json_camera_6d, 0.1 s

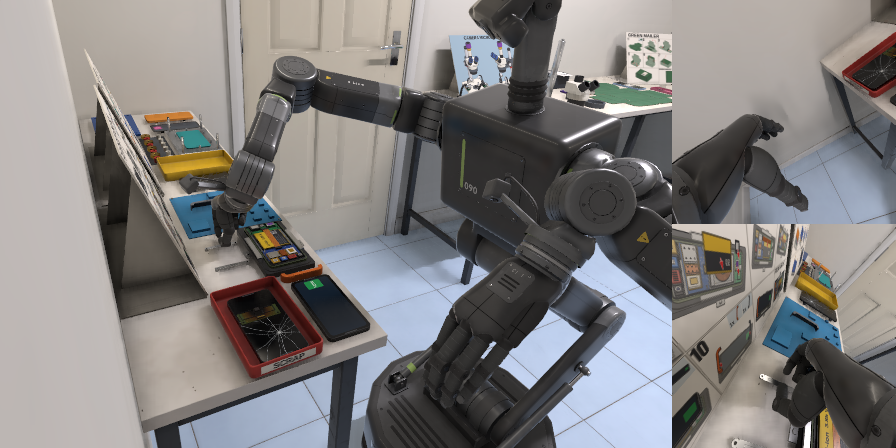R -241 37 987, -18 88 43, -41 -47 79, 6, tips 18 32 107, 18 62 108, 6 43 74, -10 40 66, -22 39 59. L 157 162 553, -5 87 49, 85 -21 47, 96, tips 15 12 123, 21 -106 124, 4 -106 125, -13 -107 122, -28 -104 102. Base. Camera 1341, 6 -87 -49
{"right": {"position": [-0.241, 0.037, 0.987], "rotation": [-0.896, 0.036, -0.442, -0.406, -0.468, 0.785], "gripper": 0.006, "thumb": [0.018, 0.032, 0.107], "index": [0.018, 0.062, 0.108], "middle": [0.006, 0.043, 0.074], "ring": [-0.010, 0.040, 0.066], "little": [-0.022, 0.039, 0.059]}, "left": {"position": [0.157, 0.162, 0.553], "rotation": [-0.516, -0.445, 0.732, 0.855, -0.213, 0.473], "gripper": 0.096, "thumb": [0.015, 0.012, 0.123], "index": [0.021, -0.106, 0.124], "middle": [0.004, -0.106, 0.125], "ring": [-0.013, -0.107, 0.122], "little": [-0.028, -0.104, 0.102]}, "base": [0.000, 0.000, 0.000]}

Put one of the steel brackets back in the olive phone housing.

{"right": {"position": [-0.241, 0.043, 0.991], "rotation": [-0.898, 0.026, -0.439, -0.398, -0.472, 0.787], "gripper": 0.005, "thumb": [0.018, 0.032, 0.107], "index": [0.018, 0.062, 0.108], "middle": [0.006, 0.044, 0.075], "ring": [-0.010, 0.040, 0.066], "little": [-0.021, 0.039, 0.059]}, "left": {"position": [0.157, 0.162, 0.553], "rotation": [-0.516, -0.444, 0.732, 0.855, -0.213, 0.474], "gripper": 0.096, "thumb": [0.015, 0.012, 0.123], "index": [0.021, -0.106, 0.124], "middle": [0.004, -0.106, 0.125], "ring": [-0.013, -0.107, 0.122], "little": [-0.028, -0.104, 0.102]}, "base": [0.000, 0.000, 0.000]}
